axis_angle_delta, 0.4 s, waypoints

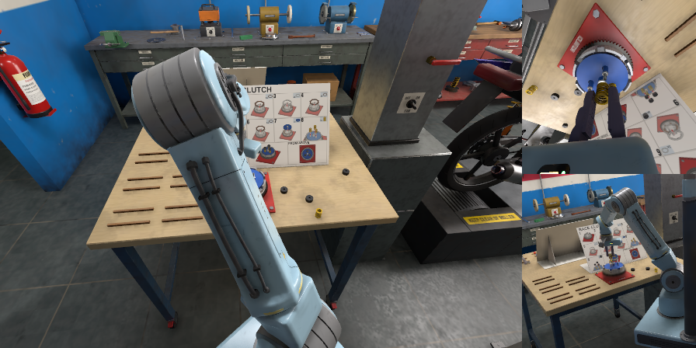R 486 -177 148, 0 -1 -100, 93 37 0, 18. Head -40 42. Camera 4 131 611, 57 -48 -67, -64 -76 0

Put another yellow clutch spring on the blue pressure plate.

position: 0.2 0.2 -0.5; rotation: 0.20 -0.86 -0.48 0.1; gripper: 0.9
head: 0.2 0.0
